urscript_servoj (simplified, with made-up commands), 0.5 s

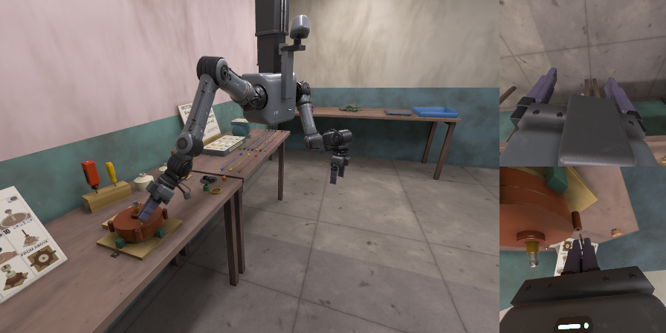R joints -36 125 -55 92 -15 -16 -149, 154 -881 933, -8 -73 -68, 99 -16 5, 8. L joints 24 -10 -41 89 21 -115 26, 462 -44 867, 0 0 -100, 7 -100 0, 94. Torso joints 407. Base. Camera 881 -1105 1374, -65 66 -38, 72 69 -3
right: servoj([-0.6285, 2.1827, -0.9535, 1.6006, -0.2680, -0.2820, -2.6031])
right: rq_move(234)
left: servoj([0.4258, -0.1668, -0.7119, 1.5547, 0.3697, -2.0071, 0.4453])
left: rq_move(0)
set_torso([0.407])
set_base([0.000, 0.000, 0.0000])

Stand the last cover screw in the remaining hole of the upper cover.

right: servoj([-0.6978, 2.1423, -0.8921, 1.5490, -0.3283, -0.3207, -2.6240])
right: rq_move(255)
set_base([0.000, 0.000, -0.0002])
